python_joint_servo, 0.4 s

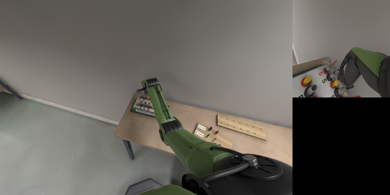R joints 36 3 65 -58 1, 706 -194 136, 12 -4 -99, 99 -4 12, 0, tips 17 37 106, 19 52 108, 7 44 67, -10 42 60. Torso joints 823. Base. Head -17 49. Camera 125 -23 755, 63 -20 -75, -30 -96 0
arm.servo_j([0.630, 0.057, 1.143, -1.004, 0.020])
arm.gripper.move(0.000)
arm.move_thumb(0.017, 0.037, 0.106)
arm.move_index(0.019, 0.052, 0.108)
arm.move_middle(0.007, 0.044, 0.067)
arm.move_ring(-0.010, 0.042, 0.060)
torso.move(0.823)
base.move(0.000, 0.000, 0.000)
head.move(-0.300, 0.850)

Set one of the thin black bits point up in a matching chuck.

arm.servo_j([0.614, 0.055, 1.139, -0.959, 0.010])
arm.move_thumb(0.018, 0.039, 0.104)
arm.move_index(0.019, 0.050, 0.106)
arm.move_middle(0.007, 0.043, 0.067)
arm.move_ring(-0.010, 0.041, 0.060)
head.move(-0.297, 0.850)
